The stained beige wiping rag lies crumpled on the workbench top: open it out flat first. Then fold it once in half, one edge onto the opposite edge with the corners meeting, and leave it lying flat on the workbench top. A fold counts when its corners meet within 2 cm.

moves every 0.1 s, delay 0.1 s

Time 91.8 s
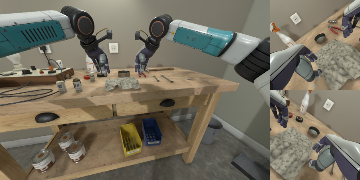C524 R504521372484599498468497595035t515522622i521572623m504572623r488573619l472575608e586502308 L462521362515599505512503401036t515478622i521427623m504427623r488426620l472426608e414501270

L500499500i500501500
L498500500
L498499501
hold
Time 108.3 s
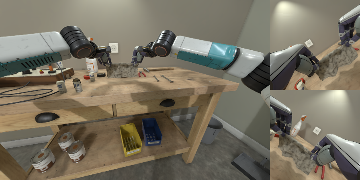C524 R497513385461580545467442574000t516540622i521553621m504550622r488548619l472550606e594510306 L462513378515580558504559419000t516459622i522445621m504448622r488452620l472450606e405509267

R507521473509493504500 L505521473510500500500
R507521472508494504500 L506521472510500501500t501486494
R506521473506496504500 L506521473507500500500
R506520475504498503500 L505519474504500500500
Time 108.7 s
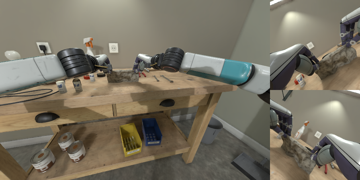C524 R499521375452571552465431563000t516540622i521553621m504550622r488548619l472550606e604519300 L464522367514571569504570428000t516459622i522445621m504448622r488452620l472450606e397519262

R505517477 L505517477503500500500e491513492
R505516478501500501500 L504516479
R504515482 L504515482
R504513485 L504513485
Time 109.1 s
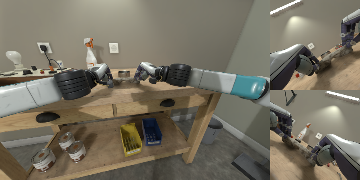C524 R501529365449567554466427559000t516540622i521553621m504550622r488548619l472550606e611526295 L466529357514567573504573432000t516459622i522445621m504448622r488452620l472450606e392526259

R504508489 L503508489
R503505493 L502505493
R501503496 L501503497
L500501498
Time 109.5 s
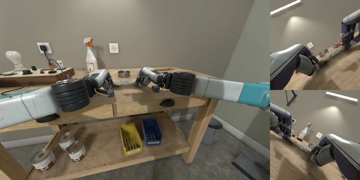C524 R503534360449567554467427560000t516540622i521553621m504550622r488548619l472550606e613527292 L468534352514567573504573432000t516459622i522445621m504448622r488452620l472450606e391529258

hold
R499499500 L499499499
Rt501514494 Lm500503499
Rt501509496i499496499m500501500r499504500l500504501 Lt501492496i499505498m500499499r500496500l500496501
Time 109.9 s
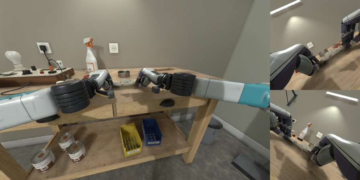C524 R503534360449567554467427560000t516540622i521553621m504550622r488548619l472550606e613528292 L468534352514567573504573432000t516459622i522445621m504448622r488452620l472450606e391530258

Rt500500499i500504501m500508501r499510501l499509502 Lt500502499i499498501m500493500r500491501l499491502
Rt499493500i500509502m500512501r500512500l501510501 Lt500509500i499493502m500489501r500485500l500486502
Rt499491500i500509502m500511500r500512500l500510501 Lt500510501i499492502m500490501l501490501
Rl501506500 Ll501494500
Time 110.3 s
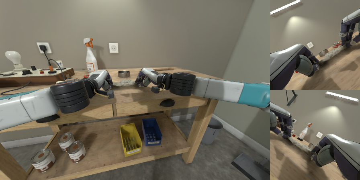C524 R503534360449567554467427560003t515539621i521557622m504557623r487556620l472558608e613528292 L468534352514567573504573432003t515460621i521443622m504442622r487444620l471442608e391529258

R500500499r500504500l501504500 Lm500498500l500495500
Rl500503500 Lt500501500l500498500
Rl500502500
R501498497 L501498497
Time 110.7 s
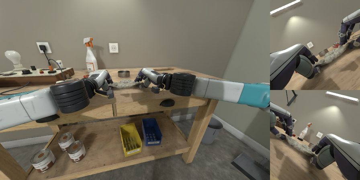C524 R503534360449567554466427560017t514532622i521563623m504563623r487564620l473564608e613528292 L468534352514567573504573432017t515468622i521437623m504436623r488437620l472434608e391529257

R501499494 L501499495
R501498490 L501498490
R502497486 L502497486
R504495486499500499500 L502496485499501500500e496493495
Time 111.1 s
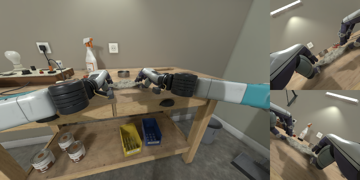C524 R503534357449567554466427559017t514532622i521564623m504563623r487564620l472565608e614528291 L468534350514567573504573432016t515468622i521437623m504436623r488437620l472435608e390529257

R505493487498499498500t501498500i500502500m500502500r500502500l500503500 L502493486497501500500t500501500i500499500m500499500r500498500l500498500
R506485492495498496500t501494500i500506500m500506500r500506500l500506500 L499485491493501501500t500505500i500495500m500495500r500495500l500495500
R508478498491498494500t500491500i500509500m500509500r500509500l500509500 L496478495490502501500t500508500i500492500m500492500r500491500l500492500
R508472502488497493500t500490500i500509499m500510500r500510500l500509499 L493472498487503500500t500511500i500490500m500490500r500490500l500490499
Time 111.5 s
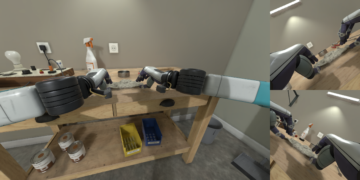C524 R505530352450571550463430562021t515530622i521566623m504566623r487566620l472568608e616526288 L468530344514571569503569428019t515469622i521435623m504435623r487435620l472433608e389524255

R507470504487497492500i500506499e493480506 L491469501485504500500e500463491
R507470504487497492500e490479508 L491469502484504500500
R506471503488496493500e488481509 L492472501485503500500
R504479503490497494500l500501500e491486508 L495478500489502500500
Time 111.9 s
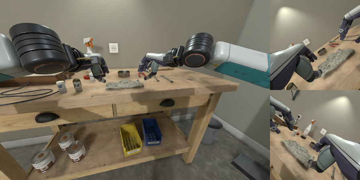C524 R509519354458584534454447571040t515520622i521574623m504575623r487576620l472577607e613519291 L465519344517584552499553415039t515479622i521426623m504425623r487425620l472423607e389510252

R503487502494498496500 L496487500493502500500
R502492500 L498492499497501499500
R501497499499500500500
R500500500
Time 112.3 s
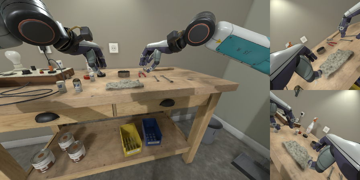C524 R510512354462589525448457574041t515520622i521575623m504576623r487576620l472577607e610514293 L463512343519589541497542410040t515480622i521425623m504425623r487425620l472423607e391504251

hold
R500500500500501500500t500501500m500499500r500497500l500498500 L500500500500500501500
R498503503498505499500t500505500i500497500m500496500r500494500l500494500 L500502503497501502500
R496505506496509498500l500496500 L501504506495501503500
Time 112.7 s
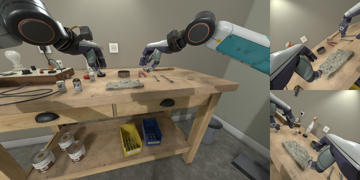C524 R510512354462589524449458575041t515520622i521575623m504575623r487575620l472577607e610514293 L463512343519589541497542409040t515480622i521425623m504425623r487425620l472423607e391504251

R493508510494513497500m500496500r500494500l500495500 L500507510492501504500
R493509513493516497500t500503500i500497500m500496500 L501508512491502504500
R493509513493517497500t500503500m500496500 L501509513490503505500
R493510513493517497500t500503500 L501511513490503505500
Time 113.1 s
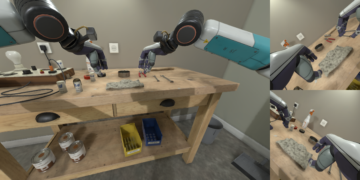C524 R508515358470593523462466586032t515525622i521571623m504570623r487568620l472571607e604510298 L463515347515594531493532405040t515480622i521425623m504425623r487425620l472423607e395503256

R493510513493517496500i500498500 L501510513490502505500
R492510513493517496500e473484514 L500509512490502505500
R491510513493517497500 L499509512491502505500
R491509513493517497500i500503500 L499509512491502505500
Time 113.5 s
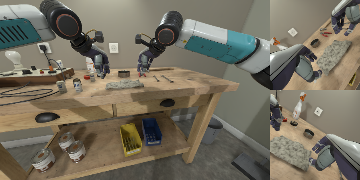C524 R505520364480596518484478596026t515527622i521569623m504568623r487567620l472570607e594505304 L463520352509599515487516402040t515480622i521425623m504425623r487425620l472423607e403501262

R492510513492517496500t500505499i500501500m500499500 L500510513490502506500
R493511514492517496500t500500501i500501500 L501510513490502506500
R493510514493517497500t500500501i500498500 L501510513490502505500
R492510513493516497500 L500510512491502505500
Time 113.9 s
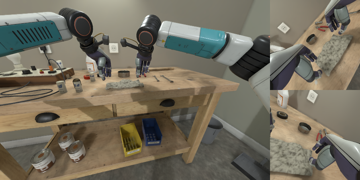C524 R502525370489599511509490599024t515530621i521570623m504567623r487567620l472570607e581500310 L463525357501600499483500401040t515480622i521425623m504425623r487425620l472423607e412501269

R493511511494515497500 L501511511492502505500
R495512509495512497500t500502499i500502500 L501512509493501504500
R497514506497507498500t500500499i500499500 L500514505
R499516502 L500515501499500501500
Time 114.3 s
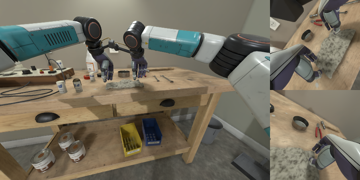C524 R499530375495600503531499595025t515528622i521569623m504567623r487567620l472570607e568499314 L463530362494599486481485403040t515480622i521425623m504425623r487425620l472423607e423502275

R500515499t500499500 L500513499e495503498
R502511498 L501509498
R502504499t500503499i500501500r500498500l500497500 L499504499
R502502501t501508498i500498500m500498500r500497500l500496500
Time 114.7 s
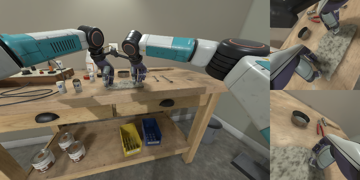C524 R499537375495600503533499594024t515528622i521568623m504567622r487567620l472570607e568502315 L463536362493599485481484403040t515480622i521425623m504425623r487425620l472423607e422504276

R503502502t501513496i500496499m500497499 L497502500i500499500
R503502501i500495499r500498500l500498500 L497501499
Rt500506498m500499500r500498500l500498500 Lm500498500
R502501500t500499501i500500501 L499501500
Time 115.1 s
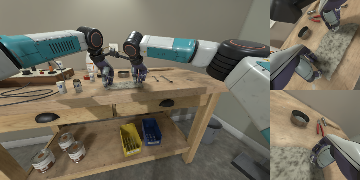C524 R500537376495600503532499595010t516539618i521564622m504563621r487564620l472566607e568502315 L462536362494599486481485403040t515480622i521425623m504426623r487425620l472423607e421504276

Rt499496502i500502501m500501501
Rt499495502r500498500l500498500 L501501500
Rt499496502m500501502r500498500l500497500
R501500500t500496502 Li501499500
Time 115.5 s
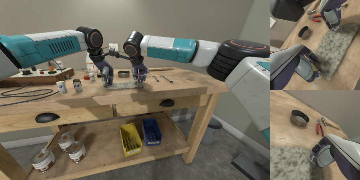C524 R501537376495600503533499595011t516537620i521565623m504562621r487562620l472564607e569502315 L462536362494599486481485403040t515480622i521425623m504425622r487425620l472423607e421504276

R501496500i500501500r500499500 L500497500m500498501
R501491499r500498500 L500491499
R502482498l501499500 L500482498i500499500m500499501
R503475496501498501500 L500474496501499499500t500502500i499498500m500499500r500498500l500498500
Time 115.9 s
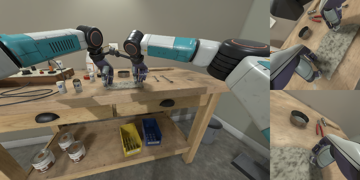C524 R501536376496600502533499595016t515534621i521566623m504563623r487560620l472562607e569501314 L462535362494599485481484403041t515480622i522425623m504424623r487425620l472423607e422504275

R508473493502494502500t500495500i500503500m500504500r500505500l500503501 L499472491503498497500t500505500i499496500m500496500r500494500l500495499
R514477490502491503500t500488501i500509501m500512501r500513500l500512500 L497476487505496496500
R520478485503487504500t500483500i500513500m500516500r500516500l498519499 L496477482507494495500i500497500
R524480482503485504500t500486500i500511500m500513500l499516498 L497477478507494494500e472489478
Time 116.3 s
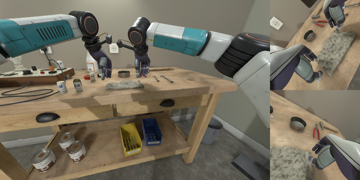C524 R504525373493600504525498597024t515529622i521569623m504567623r487564620l472565608e574499312 L461524359497599489484489402048t515484622i521421623m504420623r487420620l472419607e419500273

R525480481503484505500r500510500l500509498 L496479477507494493500e473491479
R524482482503484505500l501504499 L495480478508493493500
R523481482503484505500 L495480478508493494500
R522483483503485504500 L496482479507494494500
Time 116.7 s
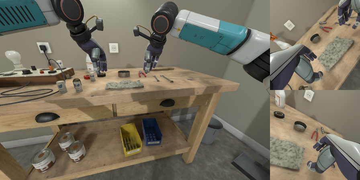C524 R514517366484599507502494600050t515516622i521580623m504580623r487579620l472581606e592502305 L460515350507600502493502400050t515485622i521420623m504420623r487419620l472418606e407496263

R516488487502489503500 L496486484505495495500
R509492492501493502500 L497491490503497497500
R504495496501497501500e506499494 L499496495
hold
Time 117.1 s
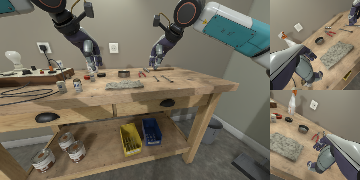C524 R521511360479597507485490598050t515515622i521580623m504580623r487580620l472582606e601505299 L459509344514598511501511401050t515485622i521420623m504420623r487419620l472418606e400495257

hold
R500500500 L500499500
hold
R501499499
